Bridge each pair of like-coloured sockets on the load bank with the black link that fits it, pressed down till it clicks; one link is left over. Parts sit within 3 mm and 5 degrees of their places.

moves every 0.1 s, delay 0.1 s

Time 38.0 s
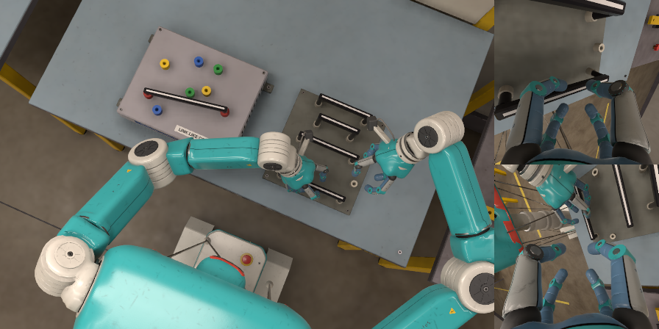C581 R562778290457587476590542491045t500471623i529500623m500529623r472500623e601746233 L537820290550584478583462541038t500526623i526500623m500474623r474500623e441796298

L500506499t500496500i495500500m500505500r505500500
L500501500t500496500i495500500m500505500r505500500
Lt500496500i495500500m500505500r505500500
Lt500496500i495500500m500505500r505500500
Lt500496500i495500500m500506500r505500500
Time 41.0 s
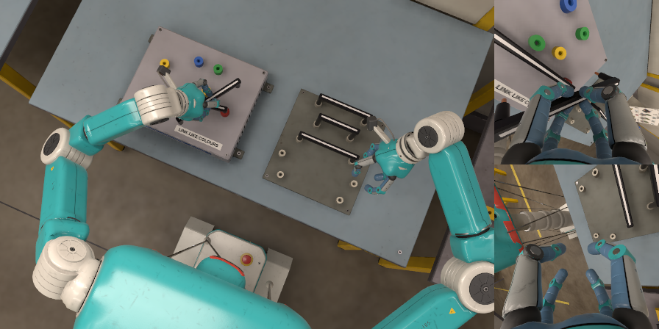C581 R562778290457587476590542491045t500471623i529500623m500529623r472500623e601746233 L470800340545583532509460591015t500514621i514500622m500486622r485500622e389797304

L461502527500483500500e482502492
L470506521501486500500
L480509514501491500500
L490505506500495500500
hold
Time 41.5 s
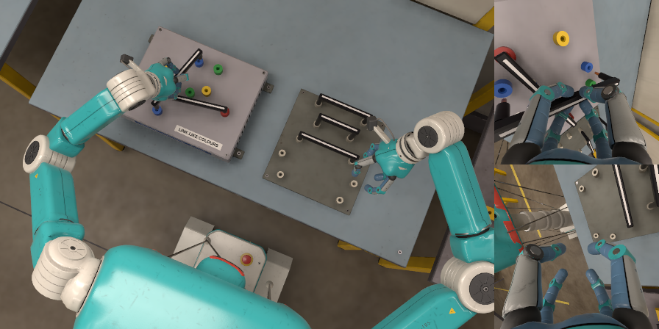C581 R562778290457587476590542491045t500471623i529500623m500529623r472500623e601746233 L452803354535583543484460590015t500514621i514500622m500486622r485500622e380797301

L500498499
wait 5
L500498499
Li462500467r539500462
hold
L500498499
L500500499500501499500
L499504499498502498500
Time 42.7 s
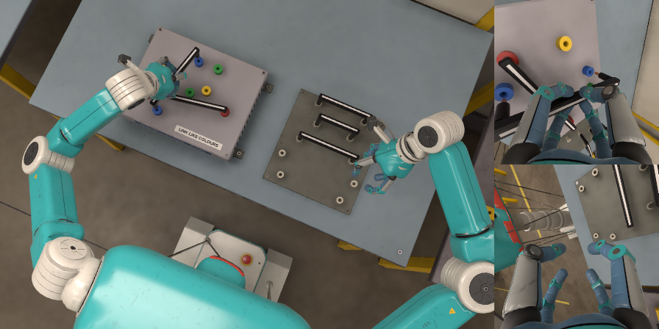C581 R562778290457587476590542491045t500471623i529500623m500529623r472500623e601746233 L451804355534583543482461590015t500514621i514500622m500486622r485500622e380797300

L498507499497502497500
L499507499
L499508498
L500509499
L500511499
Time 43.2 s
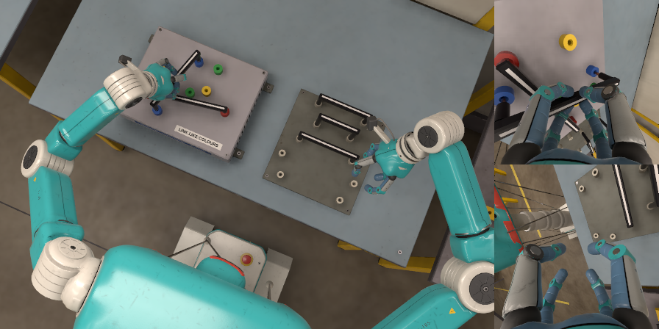C581 R562778290457587476590542491045t500471623i529500623m500529623r472500623e601746233 L451809354538583540483464592015t500514621i514500622m500486622r485500622e378800298

L500514498
L500514499
L499516499
L500515499
Li462500465m500539464r539500464
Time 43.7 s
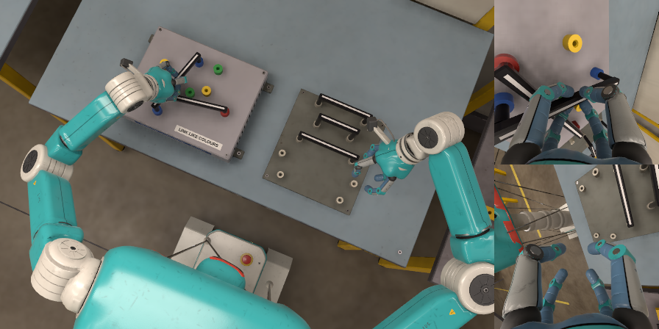C581 R562778289457587476590542491045t500471623i529500623m500529623r472500623e601746233 L451812355539582541483462591015t500514621i514500621m500486622r485500622e378802296

L500510499
L500504499
L500500499
L500497499
hold
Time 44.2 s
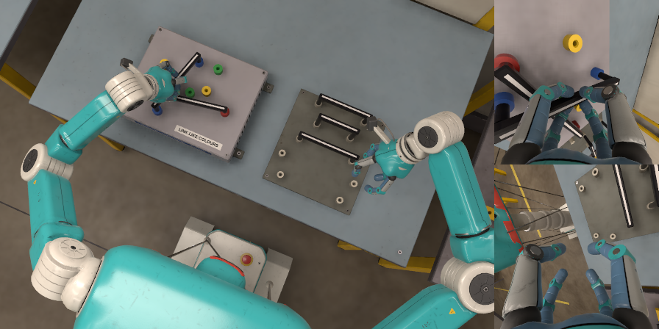C581 R562778290457587476590542491045t500471623i529500623m500529623r472500623e601746233 L451812355538583540483464592015t500514621i514500621m500486622r485500622e378801297

L500497499
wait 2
L500498498t500485491i477500486m500523485r523500485
L500499498t500501500i499500500m500501500r501500500
L500498499t500501500i501500500m500499500r499500500
L501495499t500502500i502500500m500498500r498500500
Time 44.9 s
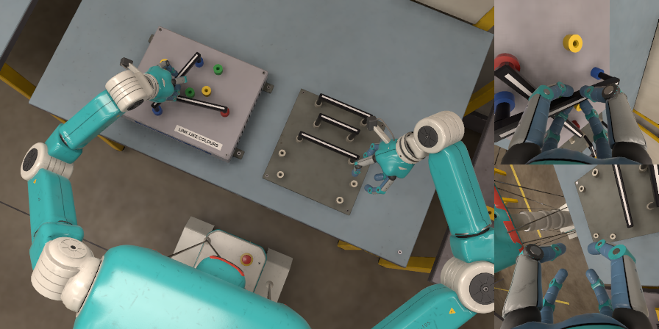C581 R562778290457587476590542491045t500471623i529500623m500529623r472500623e601746233 L451811354538583540483464592019t500516622i516500622m500484623r484500623e378801297

L504485498500502500500t500503499i502500499m500498499r497500499
L509475496500505500500t500508500i507500499m500491499r490500499
L524473493500511500500t500516501i515500499m500484500r483500500
L538477490501516500500i515500499m500485501r485500501
L545483489501518500500t500509501i511500501
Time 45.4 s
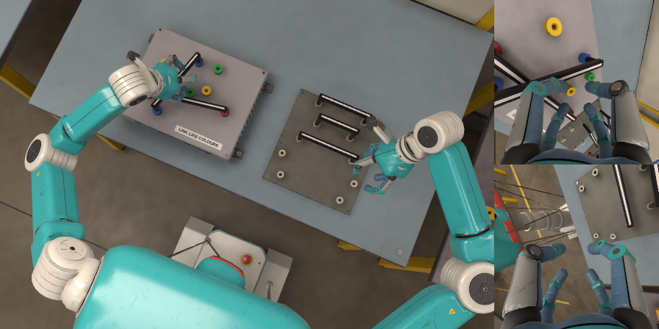C581 R562778290457587476590542491045t500471623i529500623m500529623r472500623e601746233 L461801352543583534497463593046t500531622i531500622m500471623r470500622e385795304

L547487488500519500500i504500501e534493514
L547491487500519500500i500500501
L548493487501519500500
L548494488501519499500i499500500m500499500
L548495488501519499500
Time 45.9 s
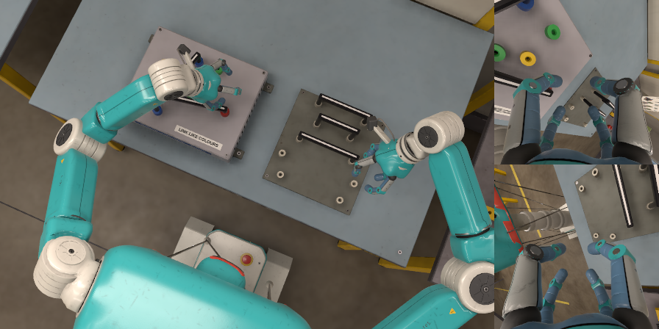C581 R562778290457587476590542491045t500471623i529500623m500529623r472500623e601746233 L485797345552583519527462589053t500534623i535500623m500467623r466500623e400792309

L548497488501519500500
L548499488501519500500
L548500488501519499500e541490500
L548501488501519499500
L548503488501518499500
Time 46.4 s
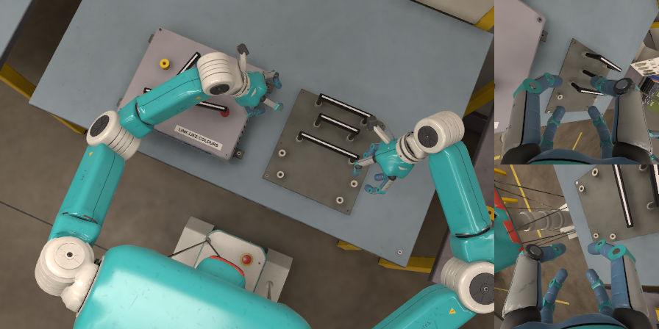C581 R562778290457587476590541491045t500471623i529500623m500529623r472500623e601746233 L515797337556583498560461570054t500534623i535500623m500466623r466500623e425784311

L547506489501518500500
L539511491500516500500
L529514493500512499500
L515509496501506499500
L504502498501502500500
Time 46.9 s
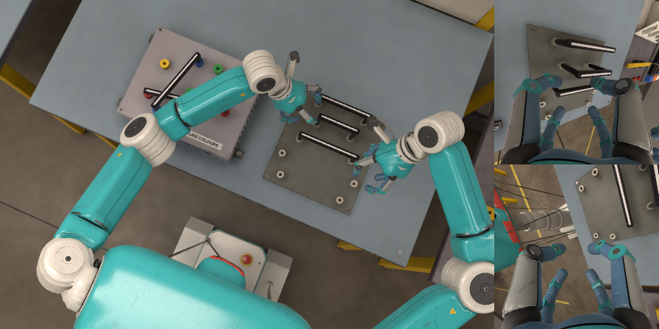C581 R562778290457587476590542491045t500471623i529500623m500529623r472500623e601746233 L533803332554583485575461553054t500534623i535500623m500466623r466500623e442777307

hold
hold
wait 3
L499498500
hold
hold
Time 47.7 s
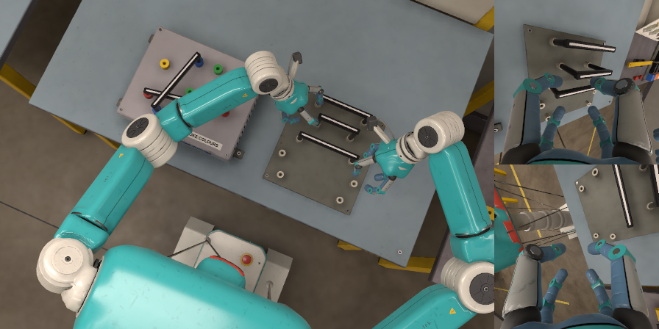C581 R562778290457587476590542491045t500471623i529500623m500529623r472500623e601746233 L533803332554583485576461552054t500534623i535500623m500466623r466500623e442777307

hold
B504500495
B517500483
B531499466
R503501502 L503501502 B539498455
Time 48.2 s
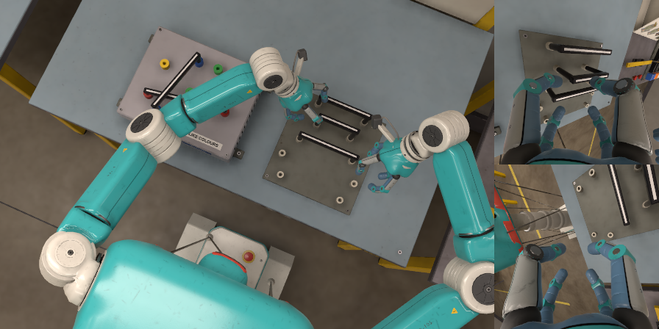C581 R566777291457587478590541488045t500471623i529500623m500529623r472500623e602746234 L538802335553583484577460550054t500534623i535500623m500466623r466500623e445777311

L503500500 B539498456
B530496473
B514495496
R496497498 L496496498
R496497498500500499500
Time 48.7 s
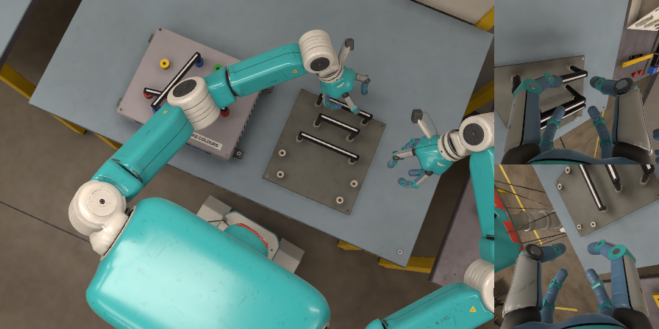C581 R581778294454587482588542478045t500471623i529500623m500529623r472500623e611746231 L558803340551583478582461541054t500534623i535500623m500466623r466500623e465777328

hold
hold
L499499500
R498497498
hold
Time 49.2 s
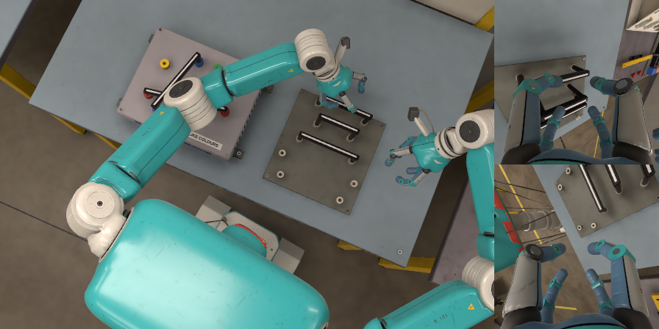C581 R580778294455587482588541478045t500471623i529500623m500529623r472500623e611746233 L557803340551583478582461541054t500534623i535500623m500466623r466500623e464777328

hold
hold
L502510498t500497500i496500500m500504500r504500500 B500500500
L505523498t500496500i495500500m500505500r505500500
L504530499i495500500
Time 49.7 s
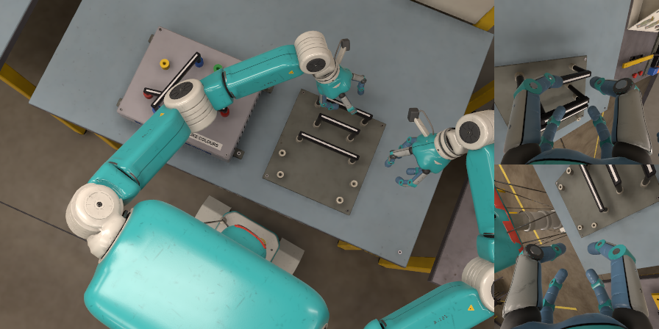C581 R580778294455587482588541478045t500471623i529500623m500529623r472500623e611746233 L558807340551583478582461541051t500532623i533500623m500468623r468500623e464778327

L502529500t500496500i495500500m500505500r505500500
L500523499500500499500t500496500i495500500m500505500r505500500
L499516499t500496500i495500500m500505500r505500500
L499508499t500496500i495500500m500505500r505500500
Lt500496500i495500500m500505500r505500500
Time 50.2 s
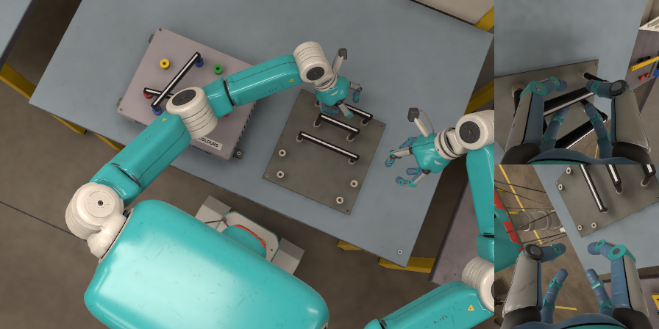C581 R580778294455587482588541478045t500471623i529500623m500529623r472500623e611746233 L559820340552583478582460541037t500526623i525500623m500475623r475500623e464783325

Lt500496500i495500500m500505500r505500500
Lt500496500i495500500m500505500r505500500
Lt500496500i495500500m500505500r505500500
Lt500496500i495500500m500505500r505500500
Lt500496500i495500500m500505500r505500500
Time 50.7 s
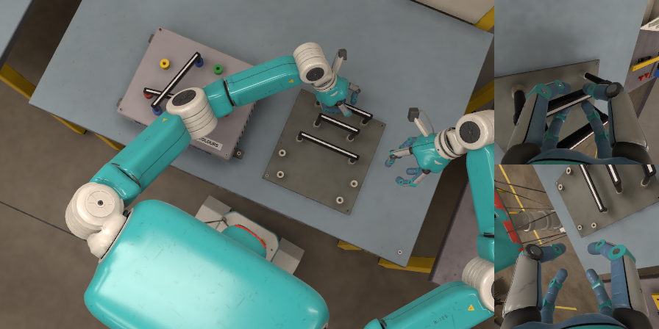C581 R580778294455587482588541478045t500471623i529500623m500529623r472500623e611746233 L559820340552583478582460541024t500520623i519500623m500482623r482500623e464783325

Lt500496501i499500500m500505500r505500500
Lt500501500i498500499m500502499r502500499
Lt500488494i480500489m500519489r519500489
Lt500477484i465500474m500534474r533500474
Lt500470477i458500462m500540463r540500463
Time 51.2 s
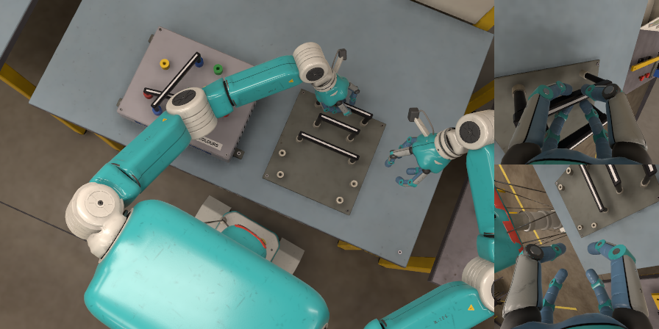C581 R580778294455587482588541478045t500471623i529500623m500529623r472500623e611746233 L559820340552583478582460541018t500517622i516500623m500485623r485500622e464783325

Li460500463
Lt500473479m500538465
L499492500t500473480i461500464
L499482500
L493471500
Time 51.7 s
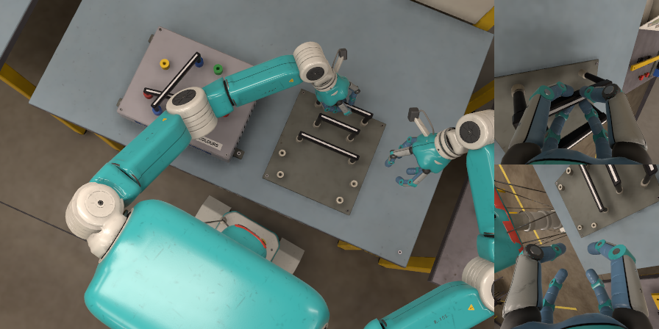C581 R580778294455587482588541478045t500471623i529500623m500529623r472500623e611746233 L559818340552583477582460541015t500515621i515500622m500486622r486500622e464783325

L483463502500501500500
L473461504500502500500
L463465506500502500500e473501515
L456471506500502500500e468505514
L453475507500503500500e465504513
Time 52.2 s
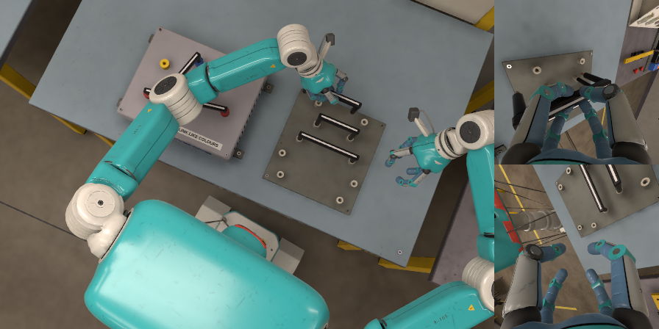C581 R580778294455587482588541478045t500471623i529500623m500529623r472500623e611746233 L543799343551583477583460539015t500515621i515500622m500486622r486500622e452781333

L451478508500503500500e464503512
L450481508500503500500
L450484508
L449486508499503500500
L449487508499503500500
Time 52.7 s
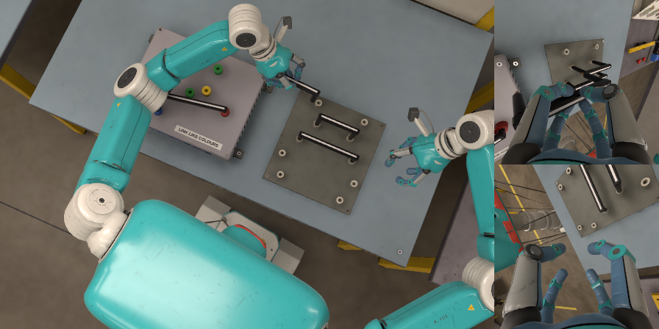C581 R580778294455587482588541478045t500471623i529500623m500529623r472500623e611746233 L516790348551582474584459535015t500515621i515500622m500486622r486500622e431782339

L448489508500503500500e456495505
L448491508500503500500e454494502
L448492509500503499500e453492499
L448494509e452489497
L448497508499502500500
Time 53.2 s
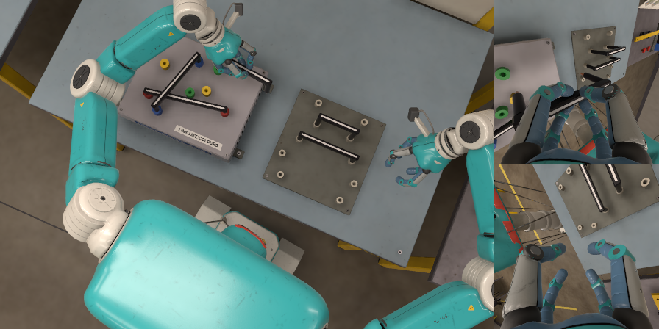C581 R580778294455587482588541478045t500471623i529500623m500529623r472500623e611746233 L491786354551582473585458531015t500515621i515500622m500486622r486500622e411780340

L448500508499503500500e456492490
L449503508500503500500e455489487
L451509508500503500500
L455515507
L465520506500502500500
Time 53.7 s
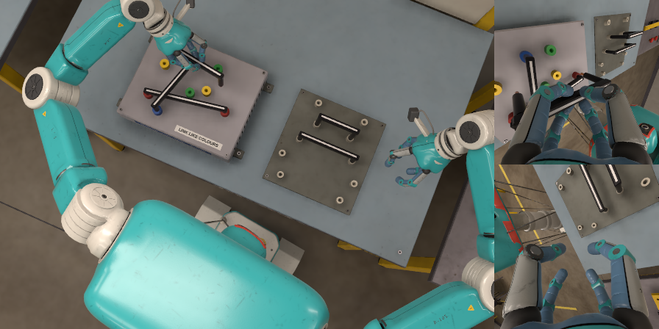C581 R580778294455587482588541478045t500471623i529500623m500529623r472500623e611746233 L464789359549581470586458528015t500515621i515500622m500486622r486500622e387775335

L480522503
L491517501
L497507500
hold
hold
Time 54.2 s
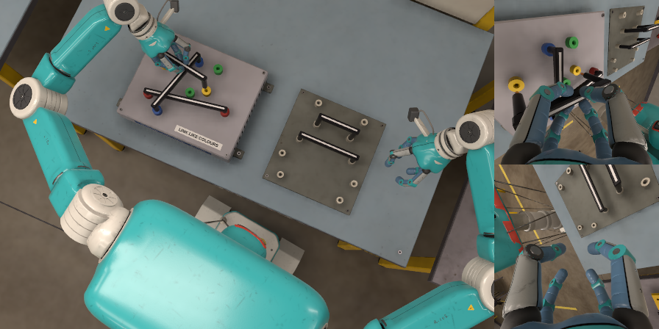C581 R580778294455587482588541478045t500471623i529500623m500529623r472500623e611746233 L456798361549582469587458526015t500515621i515500622m500486622r486500622e380778330

hold
hold
hold
L500498498t500474481m501537466r538500463
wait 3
L499502500501501498500
L500506500502502497500
